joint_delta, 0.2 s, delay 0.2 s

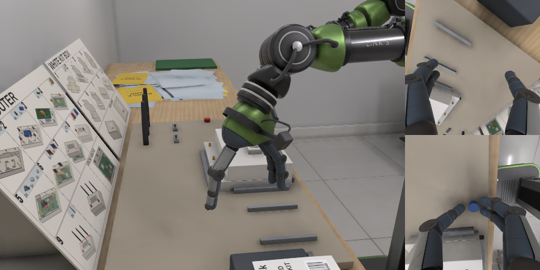R joints -10 -19 92 -12 -36 -162, 379 -182 33, -2 0 -100, -100 1 2, 27, tips 0 -22 145, 12 22 146, -12 21 147. L joints 1 -2 90 -19 -52 -149, 511 257 108, 0 0 -100, 91 42 0, 122, tips 0 70 145, 12 -69 146, -12 -69 146. Torso joints 776. Base. Camera 643 804 435, -10 -92 -38, -99 11 -1

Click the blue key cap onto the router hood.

R500501500501499499490t500504500i500495500m500495500 L500500500500500500499t500500500i500500501m500500500 B500500500
